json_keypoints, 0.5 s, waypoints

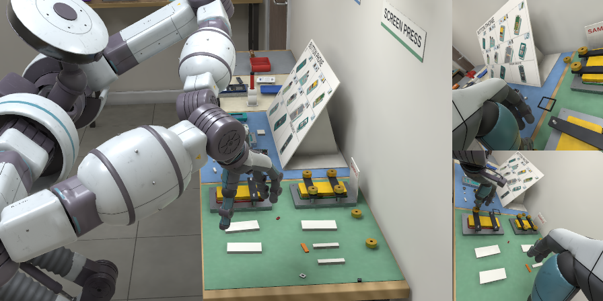R 610 -348 165, -1 0 -100, 66 75 0, 119, tips 21 -14 152, 33 130 154, 9 130 154. L 579 20 64, 2 5 -100, -55 -83 -5, 21, tips 15 -41 151, 34 -83 154, 9 -83 155. Camera 593 -1418 838, -2 89 -45, 100 1 -2
{"right": {"points": [610.7, -348.2, 285.2, 564.2, -400.4, 165.5, 655.5, -295.6, 165.0], "thumb": [21.1, -14.1, 151.7], "index": [33.4, 129.9, 153.6], "middle": [9.0, 130.0, 154.3]}, "left": {"points": [576.9, 14.6, 183.5, 567.9, 2.8, 62.7, 590.8, 37.4, 64.7], "thumb": [15.4, -41.4, 151.2], "index": [33.5, -83.4, 154.4], "middle": [8.8, -83.1, 154.9]}}

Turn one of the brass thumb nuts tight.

{"right": {"points": [611.6, -350.2, 284.1, 565.0, -402.2, 164.2, 656.4, -297.5, 163.9], "thumb": [21.2, -14.2, 152.0], "index": [33.8, 130.3, 153.2], "middle": [9.0, 130.2, 154.2]}, "left": {"points": [568.4, -10.0, 181.5, 557.1, -26.7, 60.3, 586.4, 17.9, 63.1], "thumb": [25.7, -28.7, 153.9], "index": [33.5, -83.4, 154.3], "middle": [8.8, -83.2, 154.8]}}
